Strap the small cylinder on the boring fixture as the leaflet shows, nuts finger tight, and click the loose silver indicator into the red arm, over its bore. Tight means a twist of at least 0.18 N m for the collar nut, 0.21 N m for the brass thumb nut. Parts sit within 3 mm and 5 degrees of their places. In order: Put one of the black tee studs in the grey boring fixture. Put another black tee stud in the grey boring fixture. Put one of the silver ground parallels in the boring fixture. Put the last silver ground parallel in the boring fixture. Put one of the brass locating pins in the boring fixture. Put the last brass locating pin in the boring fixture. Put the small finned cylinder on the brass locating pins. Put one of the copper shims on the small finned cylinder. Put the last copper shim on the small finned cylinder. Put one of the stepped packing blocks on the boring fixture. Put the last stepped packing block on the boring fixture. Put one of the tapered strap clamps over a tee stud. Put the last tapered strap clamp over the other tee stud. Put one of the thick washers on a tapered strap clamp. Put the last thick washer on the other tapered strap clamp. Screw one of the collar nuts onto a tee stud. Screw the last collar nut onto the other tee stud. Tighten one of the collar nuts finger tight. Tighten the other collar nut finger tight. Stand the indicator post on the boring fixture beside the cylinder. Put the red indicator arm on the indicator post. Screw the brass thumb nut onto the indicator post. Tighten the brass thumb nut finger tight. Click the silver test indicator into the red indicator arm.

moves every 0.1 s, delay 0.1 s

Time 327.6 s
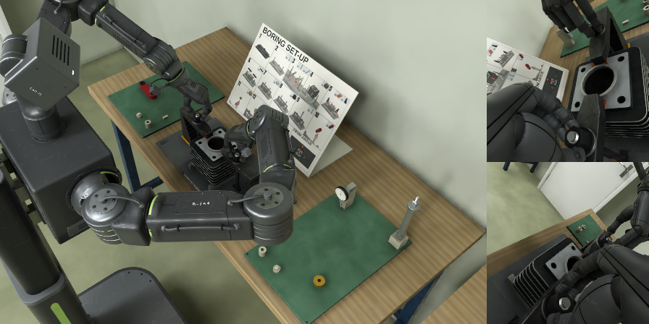C550 R500752466501600500429501571017t513522605i520552605m506553606r491534555l482533550e516696377 L471752504499600501403499523015t512474604i519445605m504449605r491464547l482465543e386680539

R498499501501544500500t502521493i498492497m499490496e495478485 Lt500481493m501506498
R498498501501545500500t503516495i499494498m500491496r500500498l501500498
R499498500501545500500t504519494i498494498m500490496r500500498
R499498500501545500500t505521493i498493498m499489495r500500498l501500498
R499498500501545500500t506523492i498492498m499487495r500500498l500500498
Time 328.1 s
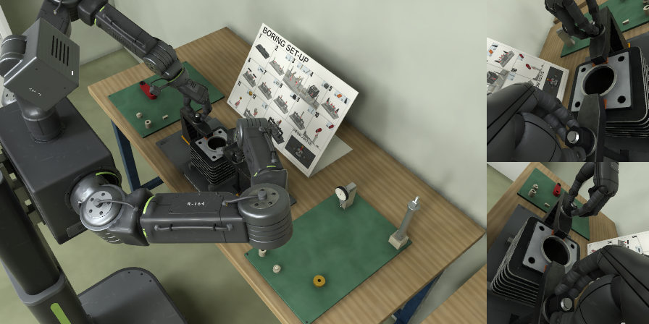C550 R499752466501600499480501598015t510524604i520550604m506553605r492533551l483533547e514687373 L471752504499600501403499523015t512474604i519445605m505449605r491464547l482465543e386680539

R499498500501544500500r500500498
R500498500502537500500t507521493i499494498m499488495r500500498l500500498e500496508
R500498500502529500500t507518494i499495498m499488495r500501498l500501498
R500498500501522500500t507517495m499489495
R500498499500518500500t508520494m499488495
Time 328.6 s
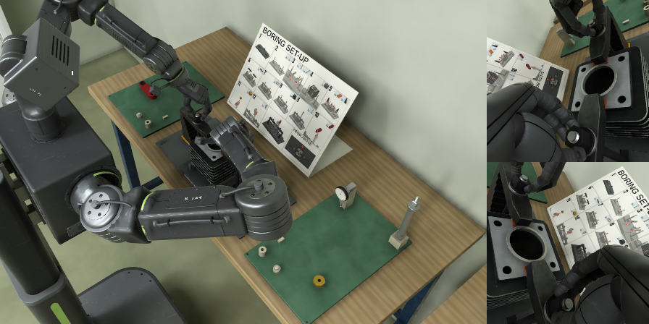C550 R499752466501600500529500596015t510524604i520549605m506554606r492534549l482533544e514685375 L471752504499600501403499523015t512474604i520445605m505449605r491464547l482465543e386680539

R500499499500516500500t508522492i498494497m499486494r500501499l500501499
R500499499500516500500t509523491i498493497m499486493
R500499499500516500500
R499499499500498500500r500501499 L499499499500500500500
hold
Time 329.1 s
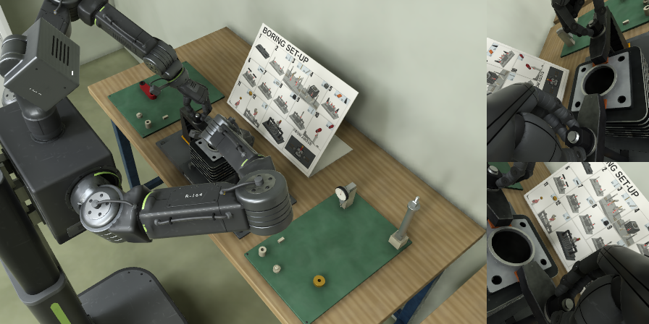C550 R499752466500600499548500588014t510524604i520549604m506554606r492535547l482535543e514685378 L471752504499600501403499523015t512474604i520445605m505449605r491464547l482465543e386680539

hold
hold
R499499499
Rt506516495i499495498m499490496 L499499498500500500500t500487496i499512496m500504499
R500499498500498500500t502505499i500498500m500497499 L499499498500498500500t500496499i500503499m500501500
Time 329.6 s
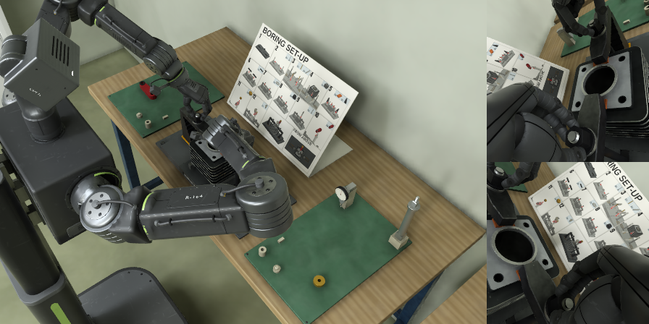C550 R499752466500600500541500591014t512525604i520550605m506554606r492536547l482535543e514685376 L471752504499600501403499522015t513474604i520445605m505449605r491464547l482465543e386680539

R500498498500496500500t500499500i500501500m500501500 L499499497500496500500t500501500i500499500m500499500e500506502
R501498498500495500500t500499500i500501500m500501500 L498499497499495500500t500501500i499499500m500498500e499509503
R501499497501494500500t500498500i500502500m500502500 L498499496499494499500t500502500i499498500m500498500
R501499497501494500500t500498500i500502500m500502500 L499498496499494499500t500502500i500498500m500497500
R501499496500490500500t500494500i500507500m500506500r500500501l500500501 L499499496499490499500t500506500i500494500m500492500r500500501l500500501
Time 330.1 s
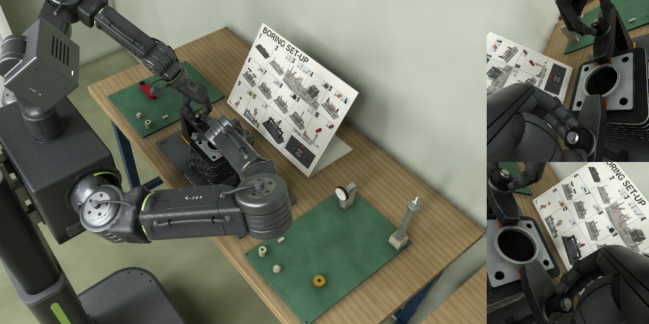C550 R500752466500600500535500594020t512522604i520553605m506556606r492536547l482535543e514686374 L471752503499600501401499516020t512477604i519442605m505446606r491464547l482465543e385683539

R500500497499475501500t500495500i499509500r500499503l500499503e498496493 L499499497500477500500i500495500m500491499l500501503
R500500498499459501500t501497500i499509500r500498506l500498506 L499499498500462500500i500498500m501492499r500502505l501503504
R500499499500447500500i499505500m500501499 L499499499500450500500m500498500r500501503l501502504
R501498501502441500500i500501500r500500503l500500503 L500499500500444499500m500501500l500500503e534497491
R501497501503439501500i500498500r500500503l501500501 L500499500501441499500r500500502l500500502e543490485
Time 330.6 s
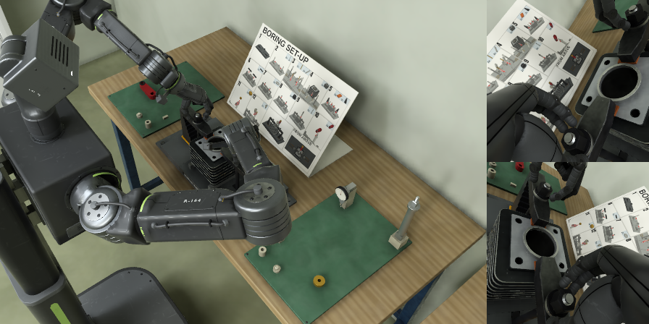C550 R500752465501600498486502599032t513517604i519563605m506561605r492534553l482533548e513686372 L470752503498600499405498470032t512482604i520439606m505438605r491466551l482467547e391683539

R500498501502438501500r500500502l501500501 L501498499501441499500l500500502e551475474
R499498501502437502500 L500499499501441499500e556462461
R497498501502440502500r500500501l500500501 L499498499502445500500r500500502e553454454
R497498500502456502500 L499498500502459500500l500500501
R497498500 Lr500500502e523479475
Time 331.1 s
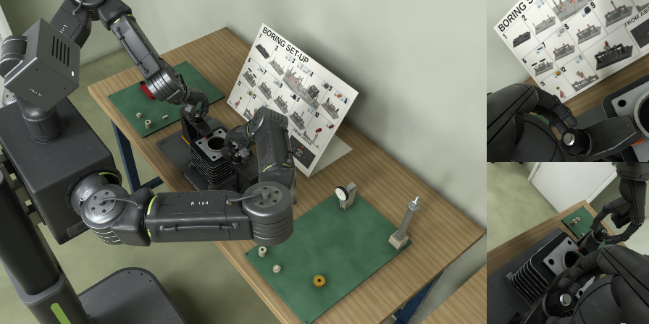C550 R500752465500600500421500561031t513517604i520561605m506561605r492534555l482533550e516696381 L471752502500600499449499414031t512482604i520439606m505438605r492466554l482467549e409671527

hold
hold
Ll501500500
hold
L499500500500505500500e497497500
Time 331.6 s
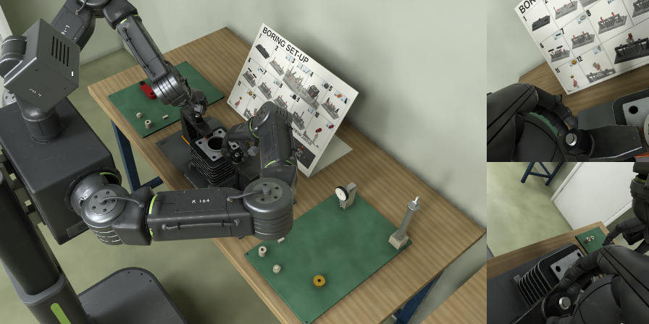C550 R500752465500600500415499553031t513517604i520561605m506561605r492534555l482533550e516697382 L471752503500600500457500410031t512482604i520439606m505438605r492466555l482467550e412668524

R499500500500501499500 L498500502500525500500e482495508
R498500499500500499500 L498501503500547500500e462507525
R498500499499493499500 L498500502500565500500e443528542
R497500500499486500500t500503500i500497500m500497500 L497500502500568499500t500497500i500504500m500503500
R498500501t500505500i500496500m500496500 L498499502500552498500t500496500i500506500m500505500
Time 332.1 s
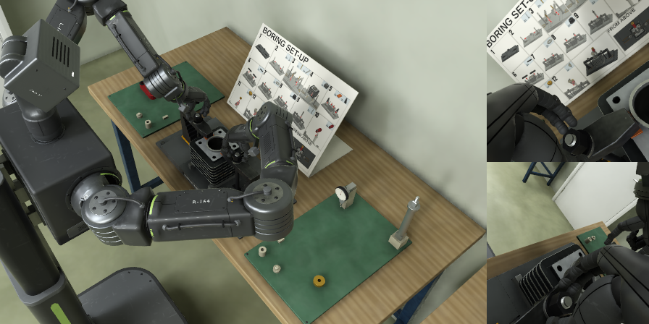C550 R500752465500600500413500549030t513518604i520560605m506561605r492534555l482533550e516697383 L471752503498600499416498446030t512482604i520440606m505439605r492466555l482467550e399673532

R499500501500492500500i500496500m500496500 L498499502500532498500t500496500
R500499499500498500500t500504500i500496500m500496500 L499499500t500496500i500506500m500505500
Rt500499500i500496500m500496500 L499499499500507499500t500497500i500501499m500505500
R499499498500502500500i500496500m500496500 Lt500496500m500505500
R499499500500504500500i500495500m499500500 L499499500500505499500t500501500m500505500e497506503
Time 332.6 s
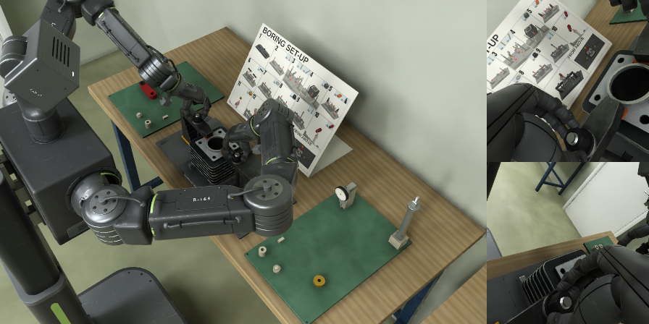C550 R500752465500600500410500544021t513520605i520554605m506555605r492534555l482533550e516698385 L471752504500600500404500472019t512477604i520444605m505447605r492466555l482467550e391676536

R499500500500511499500i500495500m500501500 L499499500500511500500m500503500e492512507
R499500500500518499500i500495500m500501500 L500500499500518500500t501487496i499507498m500506497r500500499l500500499
R499500499500524500500t501511497i499496498m500495498 L500500499500524500500t503473490i498513497m500512494r500500497l500500498
R499499499501527500500t502527491i498488495m499487495r500500498l500500498 L500499499500527500500t505463481i498519493m499517490e488511506
R499499499501529500500t504538482i497482491m499481491e498492483 L500499499500528500500i498519493m499517490l501500498
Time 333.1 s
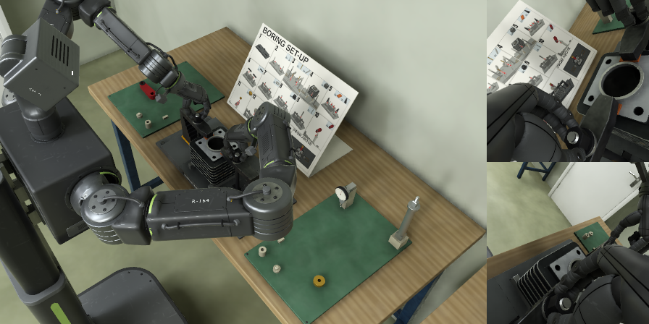C550 R500752465500600499422501563015t513524604i520550605m505553604r492534555l482533549e516696380 L471752504500600500400500494014t513473603i520445605m506449605r492466553l482467548e387679538

R500499500501529500500t505536481i497481491m499482491r500500497l501500498 L500499498500529499500t505465480i497521491m498519489r500500498l501500498e492511505
R499499500501529500500t506537480i496481491m498481490l501501498 L500499497500529499500r500500498
R500498500501529500500m496480490r500500498 L500499497499530499500m499516491r500500498l500500498
R500498500501530500500r500500498l500500498e496484491 L500499497499530500500i498522491r500500498l500500498
R501498501501530500500t511537480r500500498l500500498 L500499496499530500500
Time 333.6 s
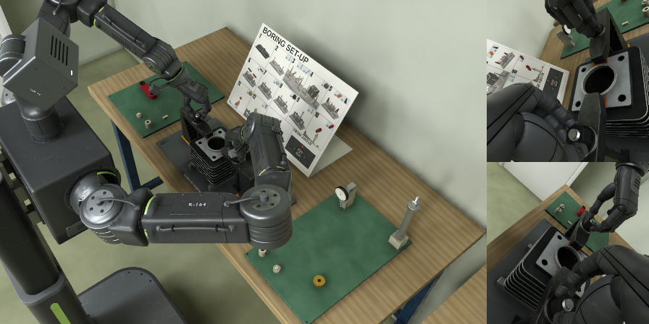C550 R499752465500600499451501587013t507525603i519548604m508553604r492534551l483534546e515692374 L471752505500600500405500532012t518473603i519444605m506452604r492466550l482467546e385683540

R501498500501530500500 L500499495500530500500t498465481m498514492r500500498l500499498
R502498500501530500500t515537479i498484492m496479489r500500498l500500498 L499499494500530500500
R502498500501530500500 L498499494500531500500t494465480m498511493r500499498
R503498501501529499500t513537480i498484492m496480490r499501498l500501499e497489503 L497499494499530501500
R500500498500499500500 L500499498500499500500t497465480i497521492m497511493l500499499
